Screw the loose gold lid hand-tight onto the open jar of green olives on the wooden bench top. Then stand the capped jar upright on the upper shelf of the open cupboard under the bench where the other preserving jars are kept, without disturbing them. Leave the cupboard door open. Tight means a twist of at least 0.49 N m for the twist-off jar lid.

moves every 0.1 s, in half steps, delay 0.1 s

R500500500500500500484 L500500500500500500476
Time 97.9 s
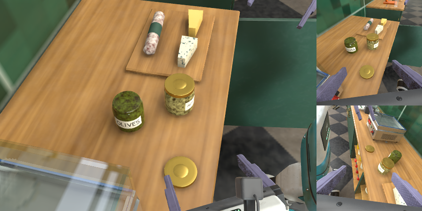C552 R571616412449560439417484554128e662625462 L517626310487559579597491523128e555638211

R483500496 L498506504
R456502490499502498500 L495512510501498502500
R429504486 L492520517501494502500
R412506481497502499500 L491524520499494503500
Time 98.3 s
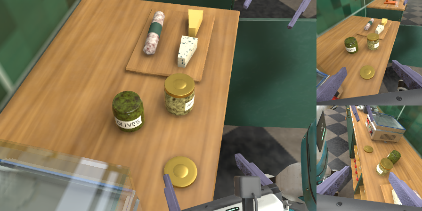C552 R562617411449561439417485554112e653624466 L516629313484559579596492525109e556639211

R405508478496502498500 L492526522499494503500
R401510478496500498500 L491530523501494502500
R401514478496500498500 L489536524501492502500
R402516477496500498500 L490538525500492504500
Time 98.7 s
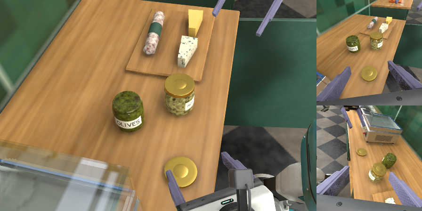C552 R540619406451560437417489555112e629625470 L514636318479559578595493530104e556641211

R402518477497498499500e411506495 L492538524500494504500
R402524477497496499500 L491538523499494503500
R405526478497496499500 L491538523499492503500
R406530480496494498500 L493540523501492502500
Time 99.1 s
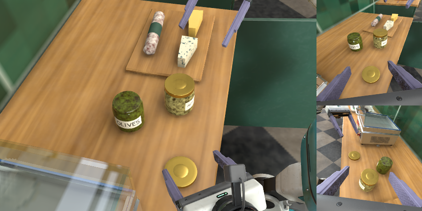C552 R519624400454559434415492552112e608627468 L512645323474559577593496535104e555644212

R408534478496492498500 L495542522499494503500
R409540477496492498500 L494540520500494504500
R413544480497490499500 L494540520
R414550481497488499500 L496540519499496503500
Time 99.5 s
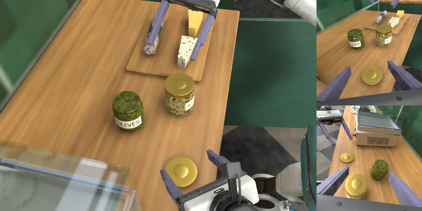C552 R499633395461558429411495545112e589630460 L511654328469558576592498539104e555648213

R417554482498486497500 L495536518499494503500
R423558483498484497500 L497532514499494503500
R434556486498484497500 L498528511
R446550490499486498500 L498524511500498500500
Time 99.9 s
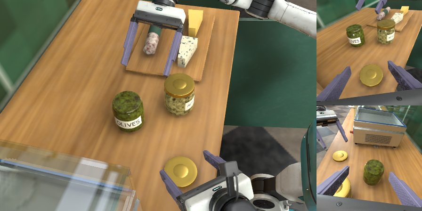C552 R483645391473558423406500533112e572632447 L510661331465557574591500542104e554652215

R466532496500492500500 L500518507500498500500
R486514500500498500500
hold
hold
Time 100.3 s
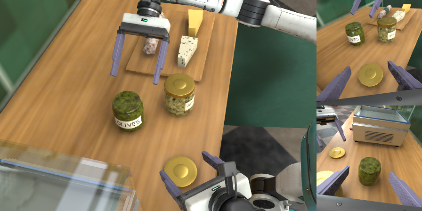C552 R478649390476557421404500529112e566632441 L510664332465557574590500543104e554653216

R499502498 L498502501
R495520484 L495514508
R488540470 L493526514
R484554460 L489534516
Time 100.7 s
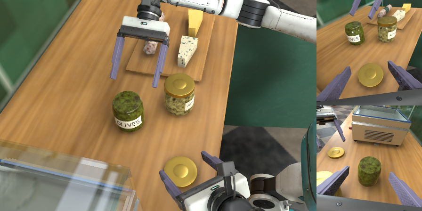C552 R477654387476557422405500530112e566634440 L509666334465558574590500543104e554655217

R484558456 L491536515
R485554458 L493534512
R486548464 L495532508
R489538472 L498526504
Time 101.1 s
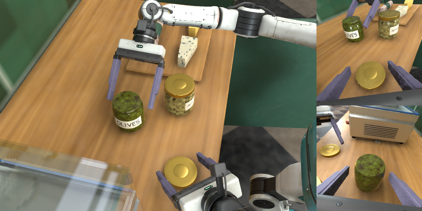C552 R474665379476557422404500530112e564639437 L508673336465558574590500543104e554659219

R493526478 L499520503
R498514489
L500502500
R500500500
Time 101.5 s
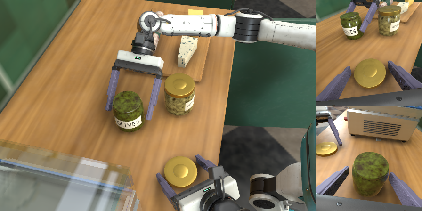C552 R473670375476557422405500530112e563642435 L507677337465557574590500543104e555661219

hold
R500500500501500502460 L500500500500500500460
R500500500501500502460 L500500500500500500460
R498500501500500500460 L500500500500500500460
R498500501500500500460
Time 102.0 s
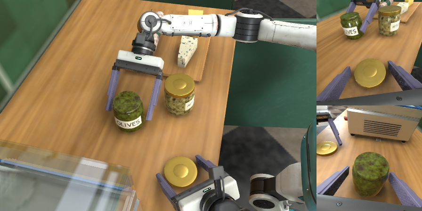C552 R473670375475558422405499530110e563642435 L507677337465557574590500543104e555661219

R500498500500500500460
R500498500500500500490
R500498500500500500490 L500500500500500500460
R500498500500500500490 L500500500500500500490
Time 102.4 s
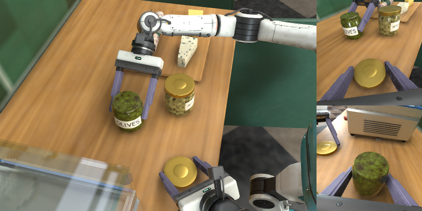C552 R473670375475558422405500530087e563642435 L507677337465557574590500543087e555661219

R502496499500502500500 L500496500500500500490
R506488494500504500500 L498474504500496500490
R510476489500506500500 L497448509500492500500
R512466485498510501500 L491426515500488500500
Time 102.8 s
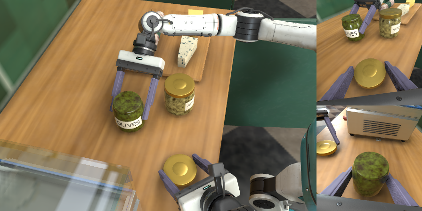C552 R473669374474558423405500532087e564642436 L507673338463558573589500545087e554661220

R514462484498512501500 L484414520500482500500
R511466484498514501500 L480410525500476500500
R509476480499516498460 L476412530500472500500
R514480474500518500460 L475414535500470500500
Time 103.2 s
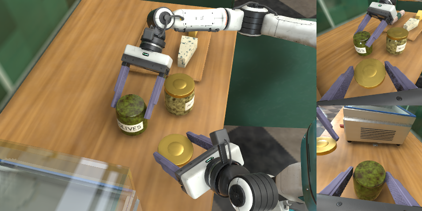C552 R475661370465557426409499542091e568641441 L503654342453558567581500558087e540659233

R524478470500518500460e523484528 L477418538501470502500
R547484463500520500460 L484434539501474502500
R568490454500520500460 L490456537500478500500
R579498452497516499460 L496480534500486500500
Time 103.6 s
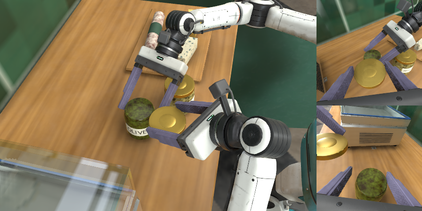C552 R485657362453558434418499557096e575637450 L499637352439558554566500575087e523646259

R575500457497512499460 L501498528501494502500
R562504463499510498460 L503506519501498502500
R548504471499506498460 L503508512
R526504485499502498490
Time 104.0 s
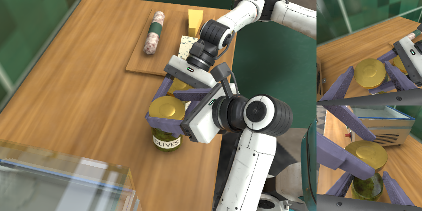C552 R499657354447557437423499564076e580636454 L499638356436557552563500577087e522645265

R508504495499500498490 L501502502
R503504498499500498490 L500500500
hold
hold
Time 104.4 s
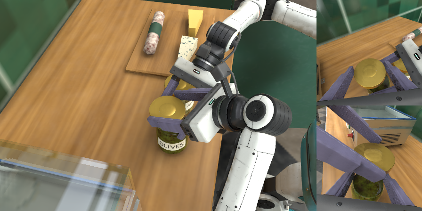C552 R500657354446557438424499564076e580636454 L499638357437557552563500577087e522645265

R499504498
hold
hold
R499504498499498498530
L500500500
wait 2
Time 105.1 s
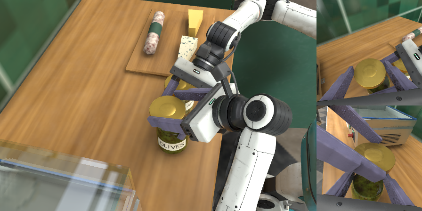C552 R500657353447557437423499564076e580636454 L499638357437557552563500577087e522645265

hold
R500500500500500500500
R501500502502508499500
R500500504502518499500 L503500498500504500500
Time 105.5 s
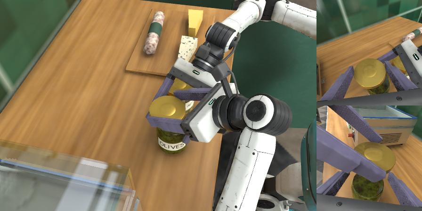C552 R500658353447557438424500565106e580636454 L499638357437557552563500577087e522645265

R502500506500526500500 L506498498500508500500
R503500508500532500500 L508498497500508500500
R501500509500536500500 L508500497500510500500
R501502509500538500500 L508500497500512500500
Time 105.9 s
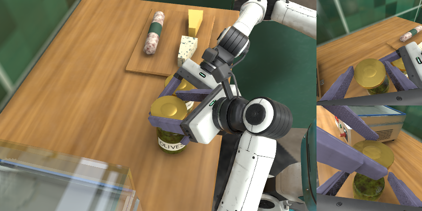C552 R500658355437558448436499577106e579635453 L500638356439557555567500574087e522645263

R503506508500536500500e473498477 L509498496500512500500
R503508508500536500500e469496475 L511498498500512500500
R504510509499536498500 L511498498499514498500
R504514509499536498500 L511498495499516498500
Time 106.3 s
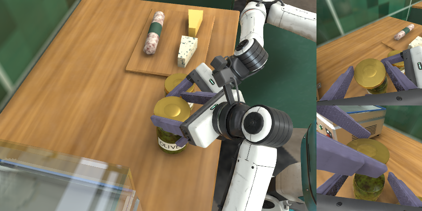C552 R501659357424557470463499593106e572635447 L503638356445557561574500567087e523647259

R505524508500534500500 L516498495500518500500
R506534506500532500500 L518498495500522500500
R505538504500524500500 L518496495500524500500
R504538502500514500500 L516498495500522500500
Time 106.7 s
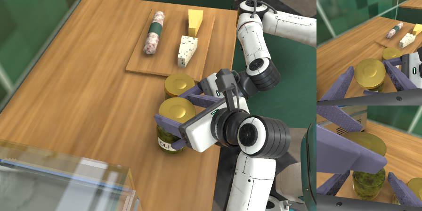C552 R502665358419558490488500599106e565639438 L506637355455558568584500555087e525649253

R504530502 L512498497500514500500
hold
hold
hold
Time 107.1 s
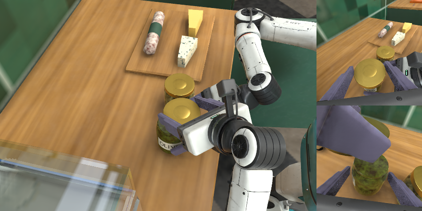C552 R503670359418558493492500600106e565642437 L508636354461558572588500548087e526649251

R500500500502500499460
R498500501500500500460
R500500500500500500460
R500500500
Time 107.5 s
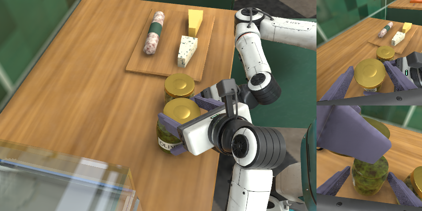C552 R502670359419558493492500600104e565642437 L508636354461558572588500548087e526649252

R500500500500500500460
R498500501500500500490
R501488497500496500490
R503468491500488500490
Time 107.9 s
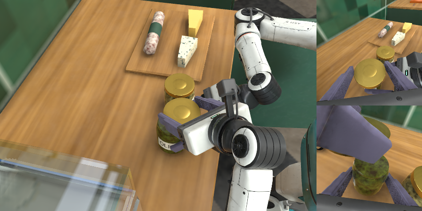C552 R503670359419558492490500600086e565641438 L508637354461558572588500548087e526649252

R508452483498480501500
R515452479499474503500
R516458480499472503500e520474528
R516466480501470502500e522476526
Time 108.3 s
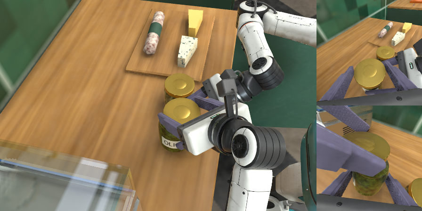C552 R505660355422558477472500596086e568636443 L508636354461558572588500548087e526649251

R513472480501472502500e518486521
R511480484498478501500e516492518
R508486490498486501500
hold
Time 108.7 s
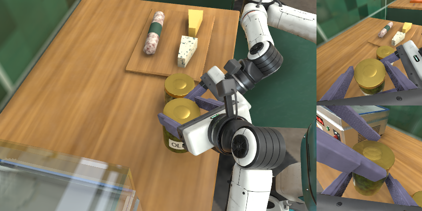C552 R508656351427558464456500590086e572634447 L508637354461558572588500548087e526649251

hold
hold
L502510499
L502518499
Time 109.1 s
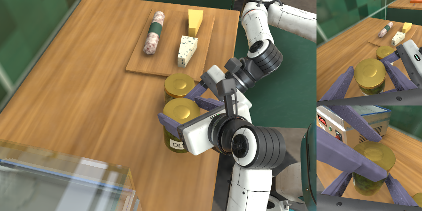C552 R508656351427558464456500590086e572634447 L508637354461558572588500548087e526650251

L500518500
L500516500
L500514500
R502498499498498501500 L502510499500502500500
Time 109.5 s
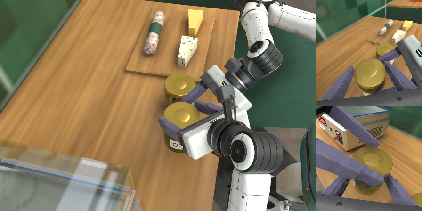C552 R508656351427558464456500590086e572634447 L508641354461558572588500548087e527652250

R502498499498486501500 L502504499500508500500
R502498499500474500500 L503502501500514500500
R500496500501468502500 L501500502500518500500
R502496499501464502500 L503500501500522500500
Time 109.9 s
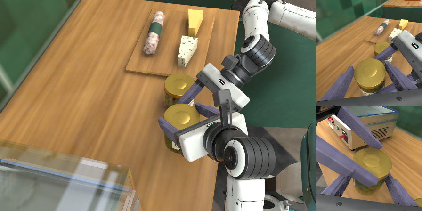C552 R508656351434558452441500581086e577634452 L508642354468558575592500539087e529654248

R503498498500464500500 L504498502500522500500
R503498498498466501500 L504498502500522500500
R502498499499464503500 L503498501501522502500
R501498497501464502500 L503498501501522502500
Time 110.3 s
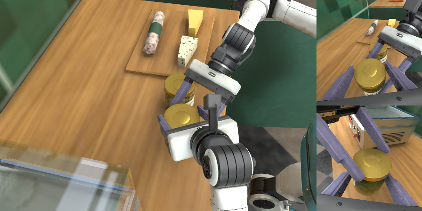C552 R508656350448558437423500564086e581635455 L509642354480558579597500524087e530654247

R501498497501466502500 L503500501500522500500
R503498498500464500500 L506500501500522500500
R503498498500464500500 L506500501500522500500
R502498499501464502500 L503500501500522500500
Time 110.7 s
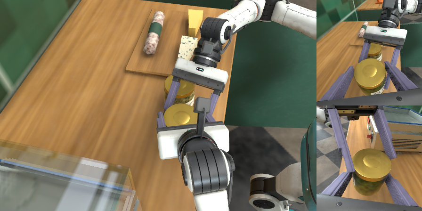C552 R509656350470558424407500537086e579638453 L509642354495557582600500506087e530655247

R502498499501464502500 L503500501500520500500
R503498498500466500500 L503500501499518498500
R503498498500470500500 L504500500499516498500
R503498498501474502500 L504500500500514500500
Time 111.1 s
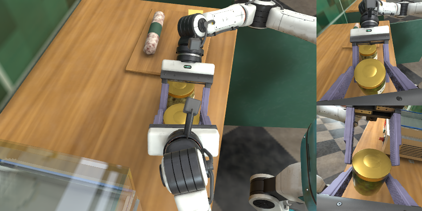C552 R509656350490557419401500512086e573640447 L509642354506557582600500493087e529655250

L504500500500510500500
R503498501500494500500 L503500501
hold
hold
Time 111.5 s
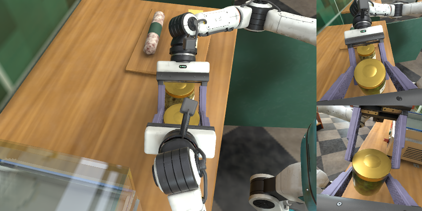C552 R509656350494558418400500507086e572640446 L510642354508557581599500490087e528655250

R502498499501490502500 L503500501500510500500
R502498499501486502500 L504500500500516500500
R502498499500488500500
L503500501
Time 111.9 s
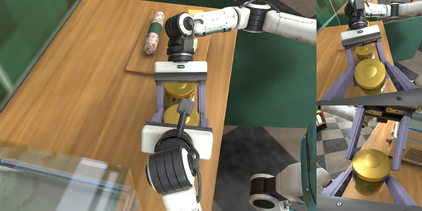C552 R509656350499558418400500501086e570640444 L510642354513557581599500484087e528654252

hold
hold
R502498499500492500500 L503500501500510500500
R503498498500486500500 L503500501499514498500
L503500501501512497500
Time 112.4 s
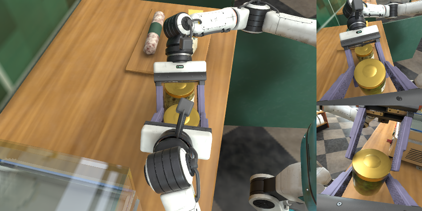C552 R509656350501558418400500498086e569640443 L510642354515558580598500481087e527654253

R504498500
hold
L503500501500506500500
L503500501500506500517
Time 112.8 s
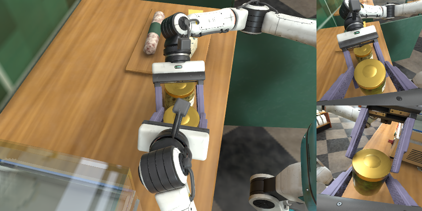C552 R509656350502558418400500498086e569640443 L510642354516557580598500480087e527654253

hold
hold
hold
hold
hold
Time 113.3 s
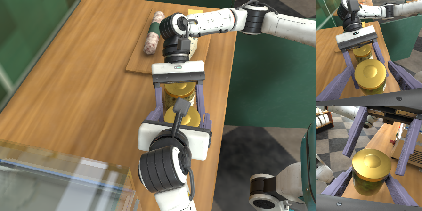C552 R510656350504558419400500494086e568640442 L510642354518557580598500478104e527654253

L502494499
L502472492500498500500
R504496502 L504446483500496500500
R523498507 L512432474500490500500
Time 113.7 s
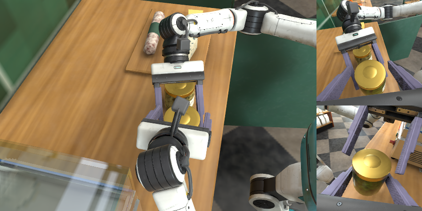C552 R509656350504558419400500495086e568640442 L510639354518557580598500478104e527653253

R545500511498498501500 L522434467500482500500
R570502517497496499500 L526448467500480500500
R591504520499494498500e556506550 L522464472500482500500
R602506522499494498500 L513482482
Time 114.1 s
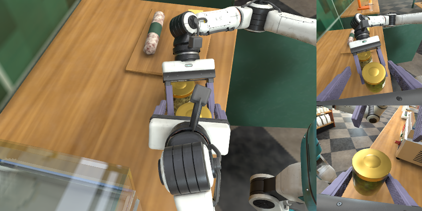C552 R519657352505558418400499494086e574642448 L514626347508557582599500490104e526645248

R606506525499494498500 L504496495500498500500
R603514527
R599522529499500498500
R593536533499506498500 L502500499
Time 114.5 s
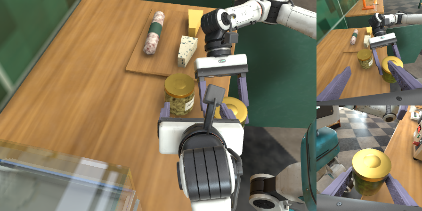C552 R544660358507558419400499491086e596643462 L516624345505557582600500494104e527644246

R583550537499512498500
R571564540499518498500
R559574543499524498500
R547582544499528498500
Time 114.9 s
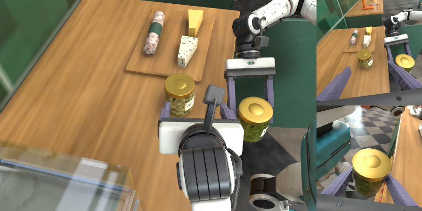C552 R561673366497557418400499503086e625639469 L516624345505557582600500494104e527644246

R535586544500530500500
R520592542500532500500
R508594542499534498500
R496596543501536497500
